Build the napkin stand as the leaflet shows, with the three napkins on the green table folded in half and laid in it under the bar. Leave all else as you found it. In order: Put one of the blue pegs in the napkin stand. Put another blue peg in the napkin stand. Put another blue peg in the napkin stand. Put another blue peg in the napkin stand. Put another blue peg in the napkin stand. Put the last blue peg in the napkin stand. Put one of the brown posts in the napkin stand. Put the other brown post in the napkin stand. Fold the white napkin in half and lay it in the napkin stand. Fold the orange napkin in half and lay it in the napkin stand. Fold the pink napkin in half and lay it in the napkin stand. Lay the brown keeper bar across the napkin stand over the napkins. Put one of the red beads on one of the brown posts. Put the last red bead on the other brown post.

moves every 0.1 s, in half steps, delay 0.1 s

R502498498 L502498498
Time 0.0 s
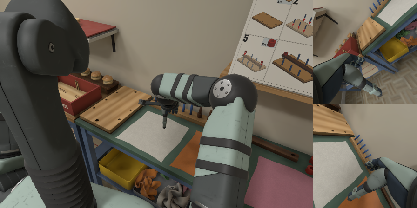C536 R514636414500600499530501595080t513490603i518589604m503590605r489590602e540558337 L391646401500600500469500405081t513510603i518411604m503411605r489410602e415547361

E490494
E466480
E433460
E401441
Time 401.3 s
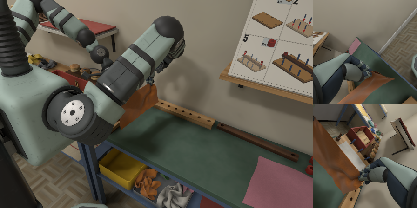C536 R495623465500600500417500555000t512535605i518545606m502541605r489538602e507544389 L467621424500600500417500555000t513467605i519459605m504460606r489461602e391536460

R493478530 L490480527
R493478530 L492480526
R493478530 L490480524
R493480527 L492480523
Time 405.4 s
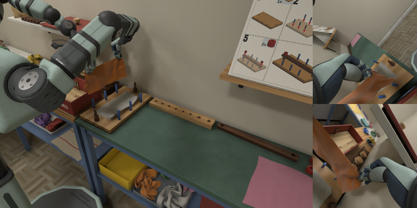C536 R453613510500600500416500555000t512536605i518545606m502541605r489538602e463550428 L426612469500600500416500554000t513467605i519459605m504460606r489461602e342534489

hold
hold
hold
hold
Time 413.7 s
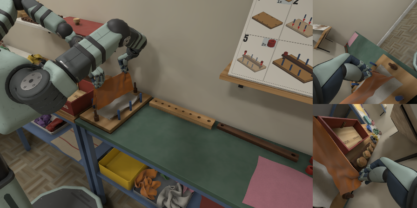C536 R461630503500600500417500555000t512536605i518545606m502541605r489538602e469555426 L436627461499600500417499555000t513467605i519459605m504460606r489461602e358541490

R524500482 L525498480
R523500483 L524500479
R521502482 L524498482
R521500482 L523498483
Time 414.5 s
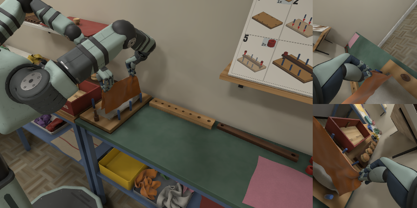C536 R472631496500600500417500555000t512536605i518545606m502541605r489538602e474555421 L447627454499600500417499555000t513467605i519459605m504460606r489461602e368542486

R511500489 L511498489
R508500491 L510498490
R507498493 L508498491
R504498493 L506498494
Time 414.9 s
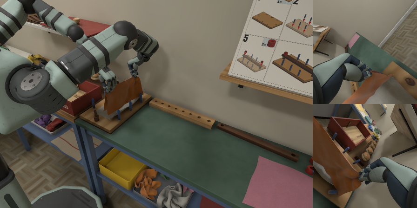C536 R474631495500600500417500555000t512536605i518545606m502541605r489538602e475555420 L450627452499600500417500555000t513467605i519459605m504460606r489461602e371543484

R501498496 L501500496
R500498497
hold
hold
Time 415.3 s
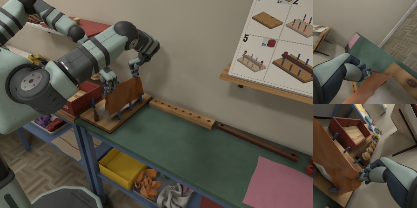C536 R475631494500600500417500555000t512536605i518545606m502541605r489538602e475555420 L450627451500600500417500555000t513467605i519459605m504460606r489461602e372543484

hold
hold
L499498499
hold
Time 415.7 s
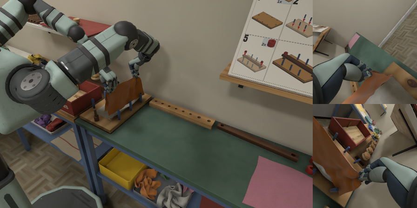C536 R475631494500600500417500555000t512536605i518545606m502541605r489538602e475555420 L450627451500600500417500555000t513467605i519459605m504460606r489461602e372543484

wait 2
R500500497 L500502497
R501504496 L503504494
R503508494 L504508493
R501512496 L506512494
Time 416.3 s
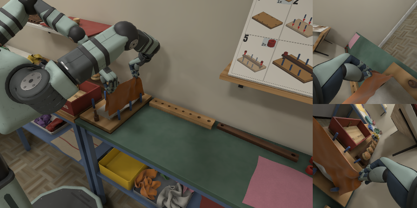C536 R476632494500600500417500555000t512536605i518545606m502541605r489538602e476555420 L451627451500600500417500555000t513467605i519459605m504460606r489461602e373544484

R493516501 L497516500
R486516506501500501500 L486520506
R482514510 L482520510501500501500
R482514510501500501500 L480516511
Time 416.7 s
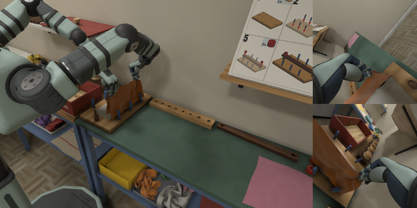C536 R474635495499600501417499555000t512536605i518545606m502541605r489538602e475558421 L450632451499600500417499555000t513467605i519459605m504460606r489461602e373546485

R480514509501500501500 L479516510501500501500
R480514509503500503500 L479516510501500501500
R482514510 L479516510503500503500
R483514509501500501500 L477516511
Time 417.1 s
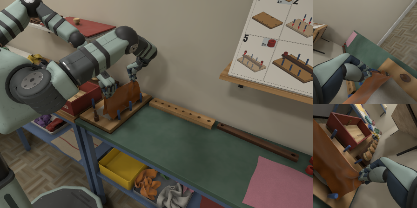C536 R471639497497600502417497555000t512536605i518545606m502541605r489538602e475561423 L446636454498600501417497555000t513467605i519459605m504460606r489461602e372547486

R480514509501500501500 L477516511500500503500
R480514509503500503500 L479516510500500503500
R482514510 L479516510503500503500
R483512509501500501500 L480516511
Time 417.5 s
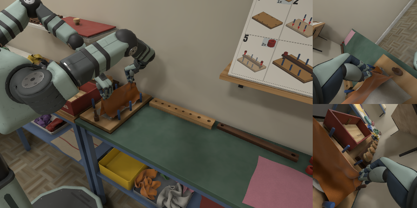C536 R467643499496600503417495555000t512536605i518545606m502541605r489538602e474564425 L442640457496600502417495555000t513467605i519459605m504460606r489461602e370548488

R483514509501500501500 L480516511501500501500
R483516509503500503500 L479518510501500501500
R483516509 L480518509503500503500
R483516509501500501500 L480518509501500504500
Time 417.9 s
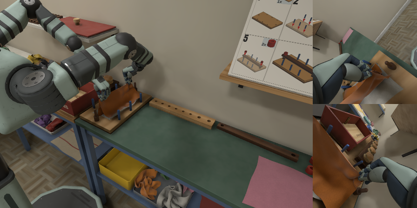C536 R464646502494600504417493555000t512536605i518545606m502541605r489538602e473567427 L438644460494600504417493555000t513466605i519459605m504460606r489461602e369549489

R484516507501500504500 L480518509
R484516507 L483518509501500501500
R484516507501500501500 L483520509503500503500
R484516507503500503500 L482520510
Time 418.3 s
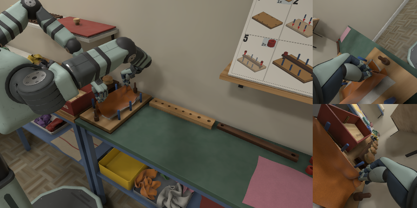C536 R460650504492600505417490555000t512536605i518545606m502541605r489538602e472571429 L434648462492600505417491555000t513466605i519459605m504460606r489461602e368550491

R484516507 L480518509503500503500
R484516507501500501500 L482518507
R486516506501500501500 L483518509500500503500e496518510
R489514506503500503500 L484516507500500503500e497518508
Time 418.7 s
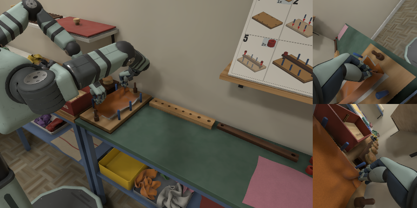C536 R457654506490599506417488555000t512535605i518545606m502541605r489538602e471576430 L430652464490599506417488555000t513466605i519459605m504460607r489461602e367553492

R489512506 L486514506501500501500e497512506
R489508503 L487512504501500501500
R492506503 L492508503501500501500
R494504500501500501500 L493504501
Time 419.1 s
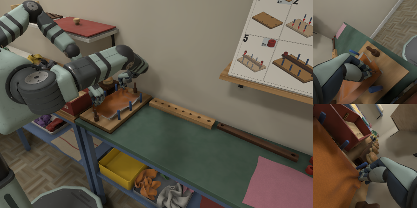C536 R455657507489599507417487555000t512535605i518545606m502541605r489538602e470579431 L428656466489599507417487555000t513466605i519459605m504460607r489461602e367554493

hold
R499498499
hold
hold
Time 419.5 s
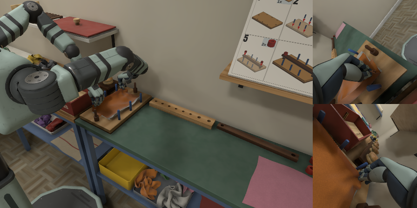C536 R455657508488599508417486555000t512535605i518545606m502541605r489538602e470579431 L428656466488599507417486555000t513466605i519459605m504460607r489461602e367554493

hold
R500496497 L500496497
R501492496 L501494496
R504488493500500497500 L506490494
R506486491 L507486493499500499500
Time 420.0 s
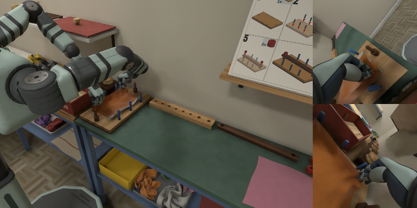C536 R455656507489599507417487555000t512535605i518545606m502541605r489538602e470578431 L428655466488599507417486555000t513466605i519459605m504460607r489461602e367554493

R508482491499500499500 L508482491
R508480491497500497500 L510478490499500496500
R513474490 L514474489499500496500
R513472487499500496500 L516472487497500497500
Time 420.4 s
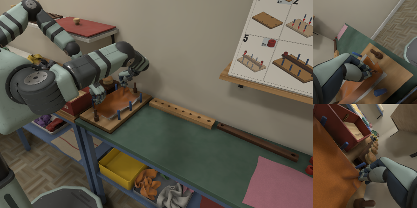C536 R458652506490599506417489555000t512535605i518545606m502541605r489538602e471573430 L431650464491599506417489555000t513466605i519459605m504460607r489461602e367551492

R513472487 L516472487497500497500
R514472489497500497500 L516472487499500496500
R514472489497500497500 L517472489499500496500
R513472487499500496500 L517472489
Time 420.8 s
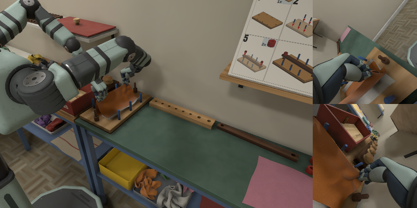C536 R462646503493600505417491555000t512536605i518545606m502541605r489538602e472568428 L435644462493600505417492555000t513466605i519459605m504460607r489461602e367549490

R513474487499500496500 L516470487497500497500
R513472487497500497500 L516470487499500496500
R513472487497500497500 L516470487499500496500
R513474487497500497500 L516472487497500497500
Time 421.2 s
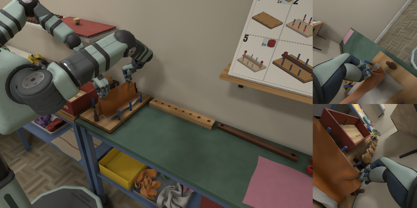C536 R465641501496600503417495555000t512536605i518545606m502541605r489538602e473562425 L439638459496600503417495555000t513466605i519459605m504460607r489461602e368546488

R514472489497500497500 L514472489497500497500
R514472489497500497500 L514470489499500496500
R513472487499500496500 L516470487499500496500
R513474487499500496500 L516470487497500497500
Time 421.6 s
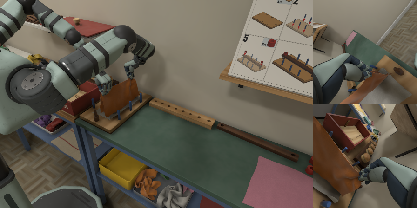C536 R469635498498600501417498555000t511536605i518545606m502541605r489538602e473558423 L443632457498600501417498555000t513466605i519459605m504460607r489461602e368543487

R514474489497500497500 L516470487497500497500
R516474487497500497500 L517474486
R517480486 L518478484499500499500e510502496
R518486484 L521482484
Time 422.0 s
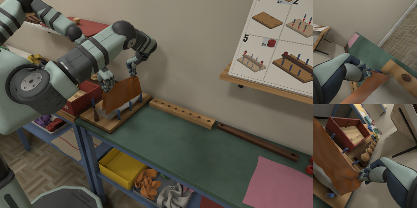C536 R473630496500600500417500556000t511536605i518545606m502541605r489538602e474554421 L448626454499600500417500555000t513466605i519459605m504460606r489461602e369542485

R518492484 L520490486
R517496486 L517496486
R513500487 L514500486
R510500490 L511500489
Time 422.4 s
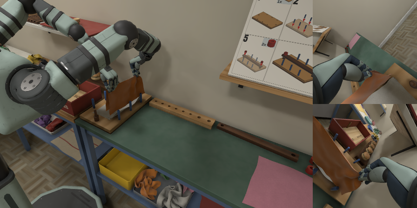C536 R477629493500600500417500555000t511536605i518545606m502541605r489538602e476554419 L452625451499600500417500555000t513466605i519459605m504460606r489461602e373543483

R507500493 L507500493
R503500494 L504498496
hold
hold
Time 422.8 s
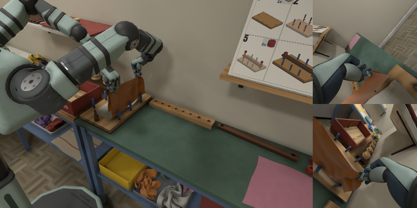C536 R479629492500600500417500555000t511536605i518545606m502541605r489538602e476554418 L454625450499600500417500555000t513466605i519459605m504460606r489461602e374543482

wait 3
R499502499 L497504500
R499506499 L497508500
R496510499 L496512499
R494512500 L494516500
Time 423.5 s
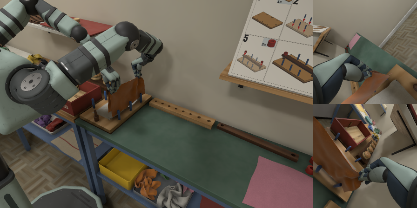C536 R479631492500600500417500555000t511536605i518545606m502541605r489538602e476555419 L454626450500600500417500555000t513466605i519459605m504460606r489461602e375544482

R494516500 L494520500
R496520499 L494524500
R496522499 L494524500
R494518500 L494522500
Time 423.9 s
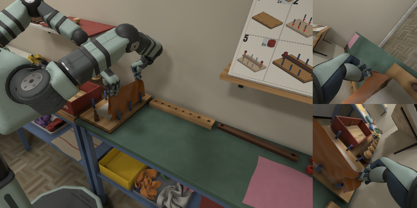C536 R478635492500600500417500555000t511536605i518545606m502541605r489538602e476558420 L453632450499600500417500555000t513466605i519459605m504460606r489461602e376547483

R494514500 L493518501
R494512500 L493514501
R494508500 L496510501
R494504500 L497506500
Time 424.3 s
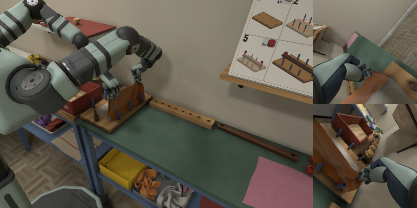C536 R478638492500600500417500555000t511536605i518545606m502541605r489538602e476559421 L452636450499600500417500555000t513466605i519459605m504460607r489461602e377549484

L497502500
hold
hold
R494500500 L494502500
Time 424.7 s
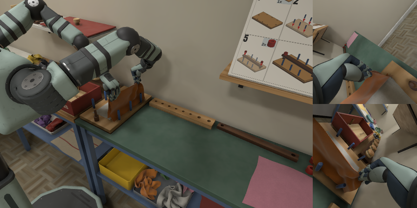C536 R477639492500600500417500555000t511536605i518545606m502541605r489538602e476560421 L452636450499600500417500555000t513466605i519459605m504460606r489461602e377549484

R492504503 L492504503
R489508506501500501500 L489508506501500501500
R487510507 L484510507
R484512507501500501500 L483514509501500501500
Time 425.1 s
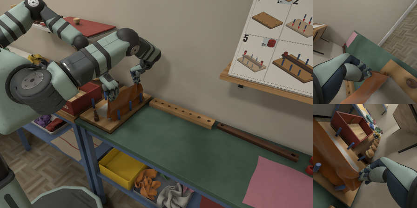C536 R476641494499600500417499555000t511536605i518545606m502541605r489538602e476561422 L451638452499600500417499555000t513466605i519459605m504460607r489461602e376549485

R480512509503500503500 L479514510503500503500
R479512510 L477514511
R480512511501500501500 L477514511501500501500
R480512511503500503500 L477514511503500503500
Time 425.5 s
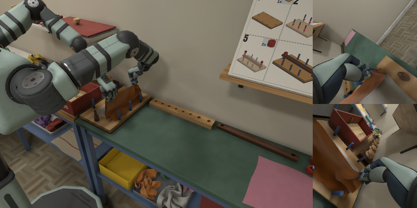C536 R472644496497600502417497555000t511536605i518545606m502541605r489538602e475564424 L446642454497600502417496555000t513466605i519459605m504460607r489461602e374550486

R479512510 L477514511
R479512510501500501500 L477514511501500501500
R477512511503500503500 L477514511501500504500
R479514510 L477514511e492512511
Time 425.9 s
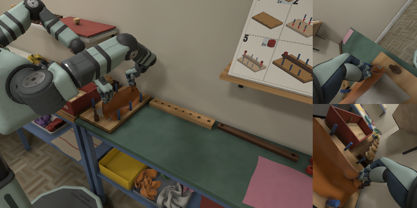C536 R468647499495600504417494555000t512536605i518545606m502541605r489538602e474567426 L442645457495600503417494555000t513466605i519459605m504460607r489461602e373550487

R482514510501500504500 L477516511503500503500
R480512511 L479516513503500503500
R480514509503500503500 L479516513
R480514509 L479516510500500503500
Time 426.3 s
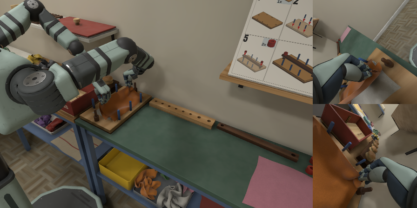C536 R464651502492600505417491555000t512536605i518545606m502541605r489538602e473571427 L437649460493600505417491555000t513466605i519459605m504460607r489461602e371552490

R480514509503500503500 L479516510501500504500
R482514510 L479516510503500503500
R482514510503500503500 L480516511503500503500
R482514507 L480514511503500503500
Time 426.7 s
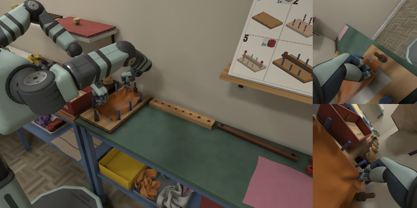C536 R460654504490599506417488555000t512536605i518545606m502541605r489538602e472575429 L433653463490599506417488555000t513466605i519459605m504460607r489461602e370553491

R483512509501500501500 L480512509
R484510507501500501500 L483510506501500501500
R487508504501500501500 L487510504
R492506503501500501500 L490508504501500501500
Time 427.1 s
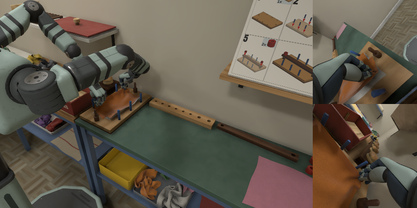C536 R457657506489599507417487555000t512535605i518545606m502541605r489538602e470578431 L430655465489599507417487555000t513466605i519459605m504460607r489461602e369554492

R496504501501500501500 L493504501
R497500500 L496502501
hold
hold
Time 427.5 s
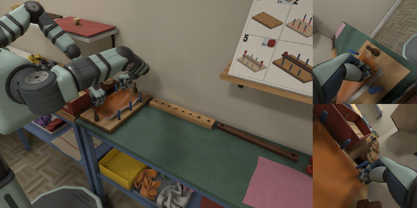C536 R456658507488599508417486555000t512535605i518545606m502541605r489538602e470579431 L429656466489599508417486555000t513466605i519459605m504460607r489461602e369554492

R497498497
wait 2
R499494499 L497494497
R496492499 L497492497
R496488499499500499500 L497488500499500499500
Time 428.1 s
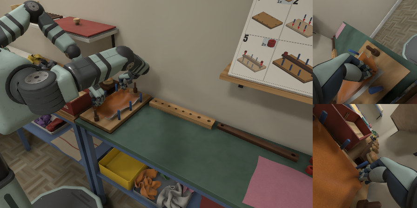C536 R456657507488599508417486555000t512535605i518545606m502541605r489538602e470579431 L429656466489599508417486555000t513466605i519459605m504460607r489461602e368553492

R496484499499500496500 L497486500
R496480499499500496500 L496482499497500497500
R496478499497500497500 L496478499497500497500
R496474499497500497500 L496474501499500496500
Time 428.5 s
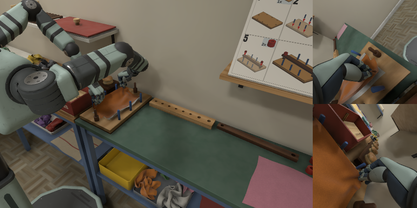C536 R456653507491599506417489555000t512536605i518545606m502541605r489538602e470574431 L429652466491599506417489555000t513466605i519459605m504460607r489461602e366551492

R496470501497500494500 L494472500497500494500
R494468500497500494500 L494470500496500496500
R493470501497500494500 L493472501496500496500
R493470501 L494472503497500494500
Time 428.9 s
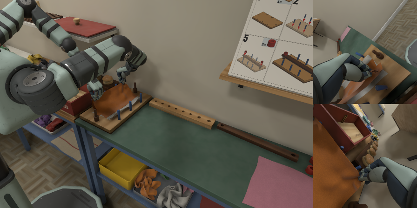C536 R455647508495600504417493555000t512536605i518545606m502541605r489538602e468568431 L428646466494600503417493555000t513466605i519459605m504460607r489461602e361548493

R493470501497500497500 L494470503
R492470503497500497500 L492470503497500497500e477494506
R487470504499500496500 L490470504
R486470506499500496500 L489472503499500496500
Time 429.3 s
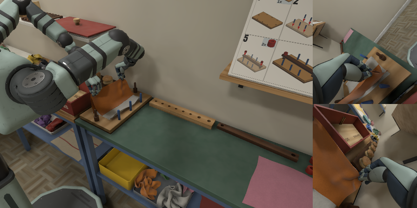C536 R453641509497600502417496555000t511536605i518545606m502541605r489538602e466563432 L427639468497600502417496555000t513466605i519459605m504460607r489461602e355545494

R487472504497500497500 L489472503499500496500
R489472503497500497500 L490472504497500497500
R490472504 L492474503
R492476503 L493476501499500499500
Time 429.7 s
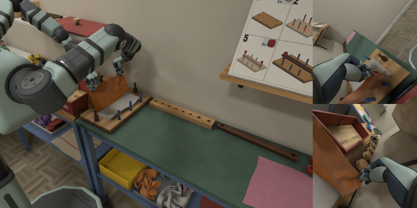C536 R451635510499600500417499555000t511536605i518545606m502541605r489538602e463560432 L425633469499600500417499555000t513466605i519459605m504460607r489461602e350542494

R493478501499500499500 L494480500
R494482500 L497482500
R496484499 L497484500
R499486499 L499488499
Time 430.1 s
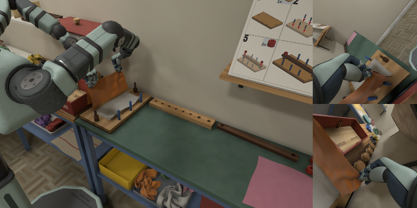C536 R450631511500600500417500555000t511536605i518545606m502541605r489538602e462558432 L424630469500600500417500555000t513466605i519459605m504460607r489461602e348540493

R500490497 L499492499
hold
hold
L500498497
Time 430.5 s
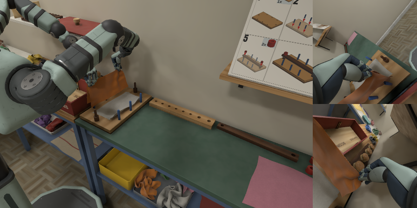C536 R450630511500600500417500555000t511536605i518545606m502541605r489538602e462557432 L424629469499600500417500555000t513466605i519459605m504460607r489461602e347540493

hold
hold
hold
hold
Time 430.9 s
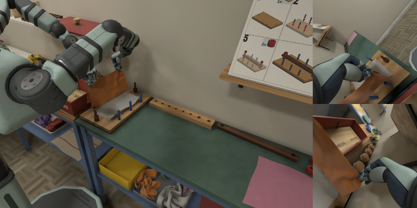C536 R450630511500600500417500555000t511536605i518545606m502541605r489538602e462557432 L424629469499600500417500555000t513466605i519459605m504460607r489461602e347540493

hold
R500498497 L499500496
hold
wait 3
R500504497 L500504497
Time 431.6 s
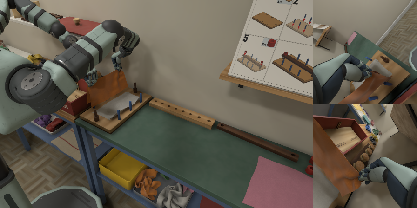C536 R450630511500600500417500555000t512536605i518545606m502541605r489538602e462557432 L424629469499600500417500555000t513466605i519459605m504460607r489461602e347540493

R500510497 L500510497
R501516496 L501518496
R504520493e510518501 L504522496500500497500
R508520491e510518499 L507522493
